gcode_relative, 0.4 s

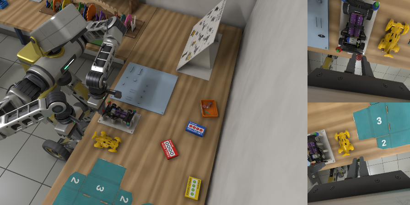R 372 -299 145, 20 1 -98, 7 -100 0, 8. L 358 -124 83, 0 0 -100, 7 -100 0, 17. Base. Camera 784 -617 1034, -20 54 -82, 91 41 5

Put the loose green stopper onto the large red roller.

T1 G91 G1 X0.0 Y0.0 Z0.0 A0.0 B0.0 C0.0 S0.0
T2 G91 G1 X1.1 Y-9.0 Z-6.8 A0.0 B0.0 C0.0 S0.2
